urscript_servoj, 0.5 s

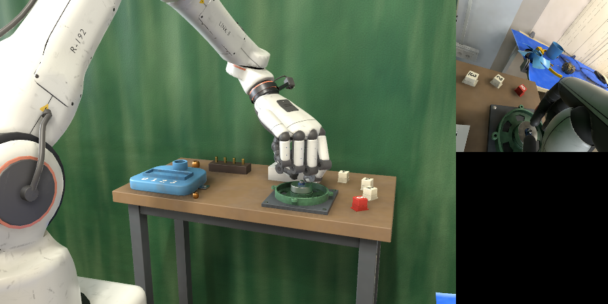R joints 14 32 88 -66 96 98, 569 -272 40, -2 -4 -100, -60 -80 4, 9, tips 24 44 154, 25 85 156, 9 62 105, -14 57 93, -30 55 84. Torso joints 446. Camera -265 -370 315, 93 29 -24, 29 -96 -3
servoj([0.2422, 0.5520, 1.5432, -1.1434, 1.6698, 1.7047])
rq_move(239)
set_thumb([0.024, 0.044, 0.154])
set_index([0.025, 0.085, 0.156])
set_middle([0.009, 0.062, 0.105])
set_ring([-0.014, 0.057, 0.093])
set_little([-0.030, 0.055, 0.084])
set_torso([0.446])

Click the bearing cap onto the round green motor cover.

servoj([0.2435, 0.5551, 1.5450, -1.1415, 1.6636, 1.7093])
rq_move(251)
set_thumb([0.024, 0.048, 0.154])
set_index([0.025, 0.083, 0.156])
set_middle([0.009, 0.062, 0.104])
set_ring([-0.014, 0.057, 0.092])
set_little([-0.030, 0.056, 0.083])
